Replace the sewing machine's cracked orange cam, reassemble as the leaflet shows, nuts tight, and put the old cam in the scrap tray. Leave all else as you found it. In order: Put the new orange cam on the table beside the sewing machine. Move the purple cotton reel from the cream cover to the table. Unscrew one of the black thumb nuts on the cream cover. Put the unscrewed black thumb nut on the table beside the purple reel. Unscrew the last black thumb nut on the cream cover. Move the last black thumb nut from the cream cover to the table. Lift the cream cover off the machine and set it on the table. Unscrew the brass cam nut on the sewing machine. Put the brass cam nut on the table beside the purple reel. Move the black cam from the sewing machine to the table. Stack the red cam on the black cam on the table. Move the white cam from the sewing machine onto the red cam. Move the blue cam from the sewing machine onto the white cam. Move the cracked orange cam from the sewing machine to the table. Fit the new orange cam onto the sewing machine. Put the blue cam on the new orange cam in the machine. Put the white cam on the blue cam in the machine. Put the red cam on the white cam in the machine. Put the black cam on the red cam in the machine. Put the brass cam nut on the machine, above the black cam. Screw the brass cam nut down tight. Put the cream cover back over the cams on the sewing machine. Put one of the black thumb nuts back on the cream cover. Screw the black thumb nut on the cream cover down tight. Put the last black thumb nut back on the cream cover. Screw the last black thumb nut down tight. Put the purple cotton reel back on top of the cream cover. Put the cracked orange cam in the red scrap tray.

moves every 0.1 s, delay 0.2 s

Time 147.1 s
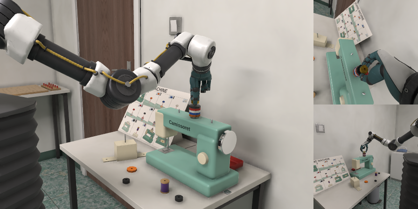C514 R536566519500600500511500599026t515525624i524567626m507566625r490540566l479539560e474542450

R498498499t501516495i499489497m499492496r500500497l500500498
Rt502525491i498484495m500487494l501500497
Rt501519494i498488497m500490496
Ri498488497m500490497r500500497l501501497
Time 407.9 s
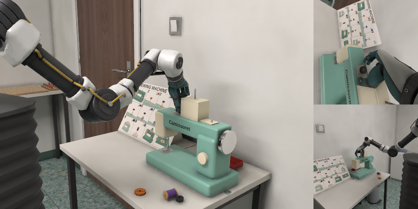C514 R522577535524597499505500600051t515513624i524579626m507579625r490540566l479539560e458556460

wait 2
Rt500505500i499495500m500495500
hold
Ri500494500m500495500
Rt500504500i500494500m500495500
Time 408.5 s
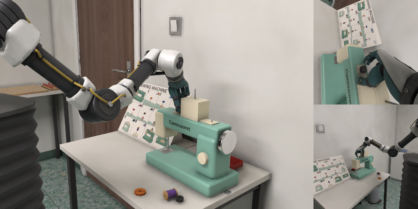C514 R522577535524597499505500600046t515516624i524577626m507577625r490540566l479539560e458556460

Ri500494500m500495500
Rt500503500i500494500m500495500
Rt500503500i500494500m500495500
Rt500503500i500494500m500495500
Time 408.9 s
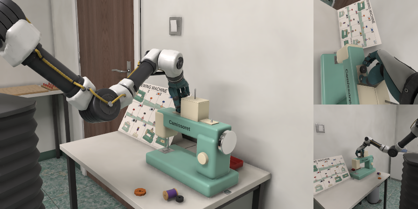C514 R522577535524597499505500600034t515521624i524569626m507570625r490540566l479539560e458556460

Rt500504500i500494499m500495500
Rt500504500i500499499m500495500
Rt500504500m499500500
Rt500504500m500501500
